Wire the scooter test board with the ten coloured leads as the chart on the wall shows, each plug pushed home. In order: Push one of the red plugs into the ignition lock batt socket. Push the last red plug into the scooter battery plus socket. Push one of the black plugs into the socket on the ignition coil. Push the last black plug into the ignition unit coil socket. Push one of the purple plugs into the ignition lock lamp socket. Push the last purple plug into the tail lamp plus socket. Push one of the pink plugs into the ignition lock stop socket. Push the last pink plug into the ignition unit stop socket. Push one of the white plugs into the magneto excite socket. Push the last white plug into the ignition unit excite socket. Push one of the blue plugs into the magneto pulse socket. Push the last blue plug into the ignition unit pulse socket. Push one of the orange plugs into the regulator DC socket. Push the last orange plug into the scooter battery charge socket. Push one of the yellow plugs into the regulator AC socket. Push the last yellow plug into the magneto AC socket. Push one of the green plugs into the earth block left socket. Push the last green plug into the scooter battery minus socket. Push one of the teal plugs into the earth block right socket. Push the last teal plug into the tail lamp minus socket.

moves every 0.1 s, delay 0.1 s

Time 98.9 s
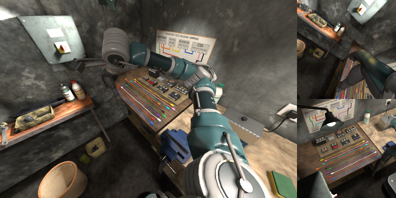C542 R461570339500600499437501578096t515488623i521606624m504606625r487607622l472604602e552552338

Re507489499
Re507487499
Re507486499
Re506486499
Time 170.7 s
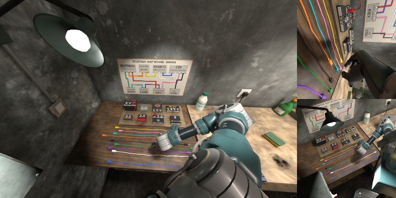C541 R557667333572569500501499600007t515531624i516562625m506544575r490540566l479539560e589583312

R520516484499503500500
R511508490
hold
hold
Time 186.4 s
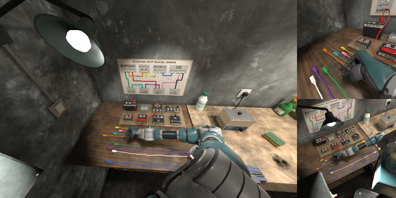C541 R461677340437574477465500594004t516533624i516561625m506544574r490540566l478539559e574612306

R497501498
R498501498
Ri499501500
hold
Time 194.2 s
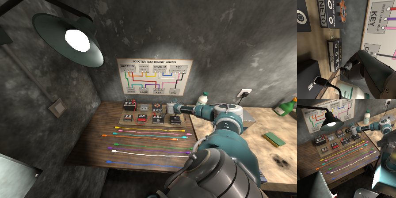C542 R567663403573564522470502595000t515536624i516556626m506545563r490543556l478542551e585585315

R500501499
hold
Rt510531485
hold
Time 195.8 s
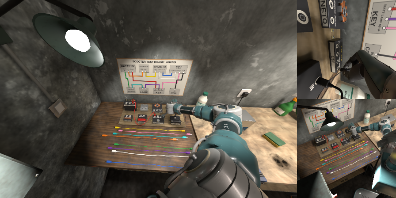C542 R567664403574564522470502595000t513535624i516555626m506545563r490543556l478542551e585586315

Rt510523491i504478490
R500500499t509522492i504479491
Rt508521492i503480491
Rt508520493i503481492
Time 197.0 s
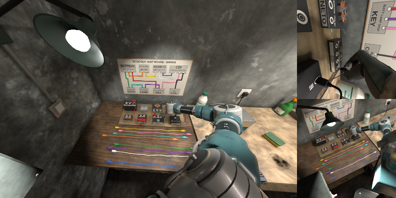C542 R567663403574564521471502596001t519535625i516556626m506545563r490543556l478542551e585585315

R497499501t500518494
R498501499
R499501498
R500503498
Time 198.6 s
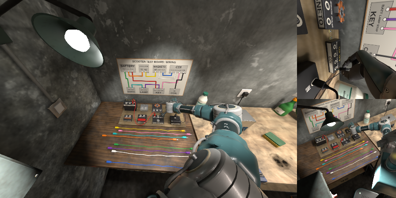C542 R567662403574564521471502596000t513536624i526554626m506545563r490543556l478542551e585585315

Rt508516495
Rt511516494
Rt514517494i498483492
Rt511513496i497489495r500501500
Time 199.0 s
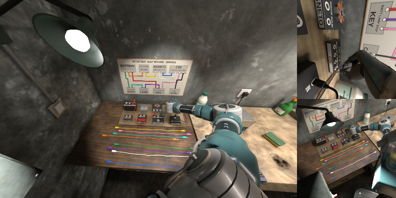C542 R567662403574564521471502596000t511534624i521553625m506545563r490543556l478542551e585585315

Rt507511497i498494498m500500499
Rt500512496i501495498
Rt498512497i501493498m500499500
Ri501491497m500500501
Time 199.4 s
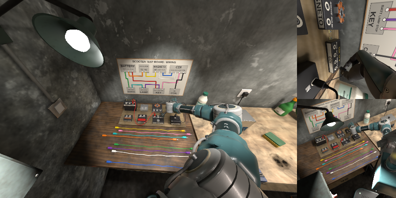C542 R567662403574564521471502596002t518534625i516557626m506545562r490543556l478542551e585585315

Ri502489496
Ri502488496
Rm500500499
R500498499t500511496i502488496
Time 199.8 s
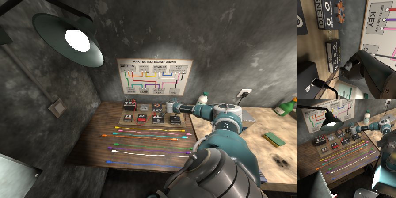C542 R566662403574564521471502596001t517535625i516557626m506545563r490543556l478542551e585585315

R500496499t500512496
R500495498
Ri502487495
Rt501512496
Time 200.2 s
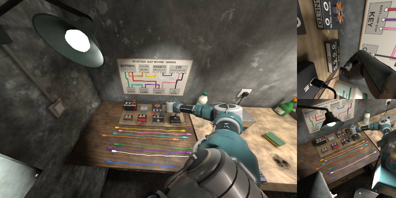C542 R566660403574564521471501596001t516535625i516557626m507545562r490543556l478542551e585585315

R500499499t501513496i502486495
hold
Rt501514496
Ri503486495
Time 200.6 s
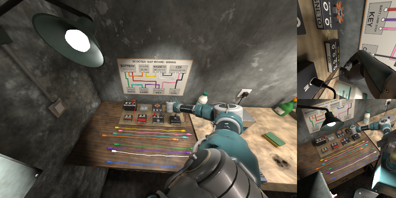C542 R567661403574564521471502596001t516535625i516556626m507545562r490543556l478542551e585585315

R499500498501500497500i503485494
R500501498503500492500t501515495
R499503498503500491500i502484494
R500504498t501516495
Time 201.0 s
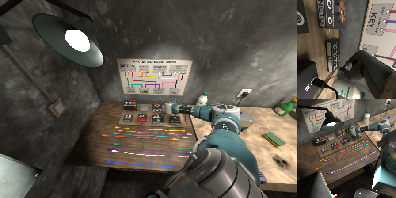C542 R567661403578558523471501596001t516535625i517556626m507545562r490543556l478542551e584587315

R500505498
R501505498t502516494
R500504498i502483493
Rt502517494
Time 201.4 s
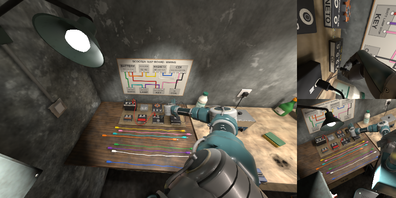C542 R567663403580556523472501596001t515535624i517556626m507545562r490543556l478542551e582590315

Ri502482493
hold
hold
Rt503518494
R500501498
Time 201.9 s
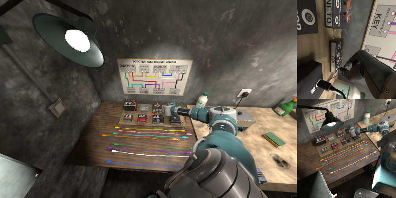C542 R567663403580556523471501596001t515535624i516556626m507545562r490543556l478542551e582590315

R500503498
R500504498
R500504499
R500504499
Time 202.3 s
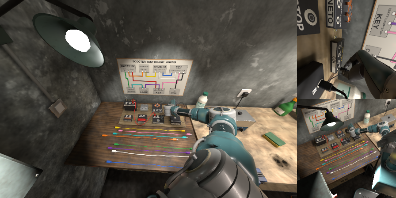C541 R567664403580556523471501596000t515535624i516556626m507545562r490543556l478542551e582591315

R500504498500500500500
hold
R501503498
hold
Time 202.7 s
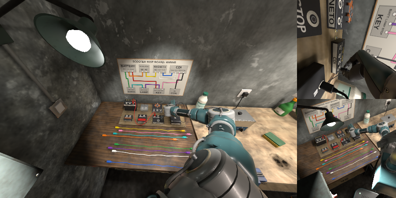C541 R567665404580556523472501596000t514535624i516557626m507545562r490543556l478542551e581591316

hold
hold
R500500498500500500500t504513496i503486495
R500498498t501505499i501495499
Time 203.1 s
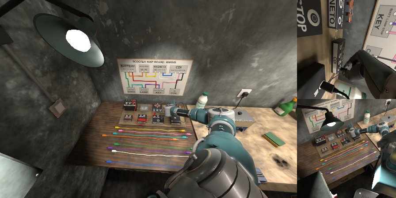C541 R567665404580556523472501596000t514535624i516557626m507545562r490543556l478542551e581591315

R500498498t500499500i500501500
R500498498501500501500t499499500i499501500
R503497499501500504500t500498500i500501500
R506496499501500508500t500498500i500502500
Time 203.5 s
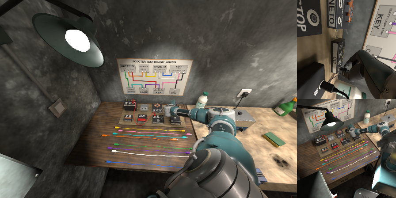C542 R567665403579556523472501596003t514533625i516558626m507545562r490543556l478542551e581591315

R507496499501499510500t500496499i499506499m500500502r500499501l500499501
R507497499501499510500i499504499r500499502
R504497499t501500500m500499507r500498506l500499504
R501498499500500502500m500497506r500499504l501497505
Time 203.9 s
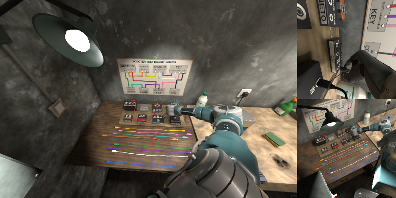C542 R569664403571566525471495596009t514530624i515563625m507545564r490542557l478541552e586585314

Rm500499507r500499507l501498505
Ri500499500m500500505r500499505l501499504
Rt500503500i500497500m499501504l501500503
Rt500505500i500495500
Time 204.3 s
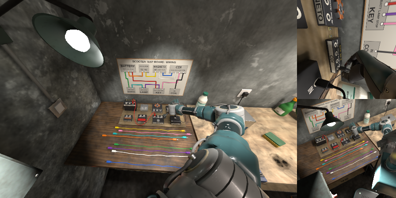C542 R569664403570567525471495596007t515531624i515563626m507543572r490540564l478539558e586585314

R499499498t500505500i501494500r500500501
Rt500505500i501494500
Rt501506498i501493498
Rt502520492i503480491m501500498r500500497l500501498
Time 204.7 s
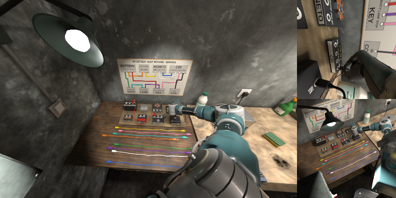C542 R569664403570567525471495596001t515535625i516559626m506543574r490540566l479539559e586585314

Rt504532484i506469483m501500497l501500497
Rt505535482i507467481m500500497r500500497l501500497
Rt505535482i507467481m500500497r500500497l501500498
Rm500500497r500500497l500500498
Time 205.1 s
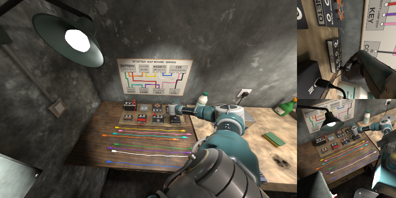C542 R569664403570567525471495596000t515537624i516557625m506544571r490540563l479539556e586585314

Rm500500497r500500497l500500498
R500499498m500500497r500500497l500501498
R500502497
R501505497m500500497r500501497l500501498
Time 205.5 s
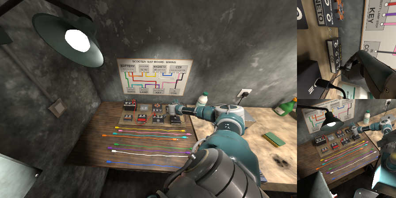C542 R569664403570567525471495596000t515537624i516557625m506544567r490540559l479540553e586585314

R501508496
R501511495t506533483m500500497l500501498
R500513494
R500514494499500501500m500501498r500501499l500501499
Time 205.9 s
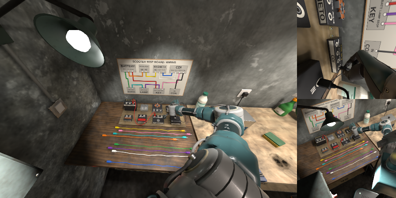C541 R570666404571566525471494596000t513538623i516558625m507544564r490541557l478541551e586587314

hold
R501512495
R501511495t508531484r499502499
hold
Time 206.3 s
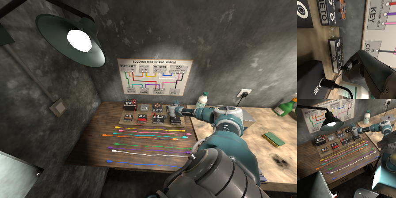C541 R570667404570566526471493596000t511539623i516559626m507545563r490542556l478542551e586587314

hold
R500511494
R498512494
R497512494
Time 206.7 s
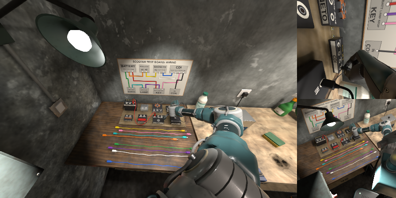C541 R570667404570566526471493596000t509540622i516559626m507545563r490543555l478542551e586587314

R497510494
R500508495
R500507495
hold
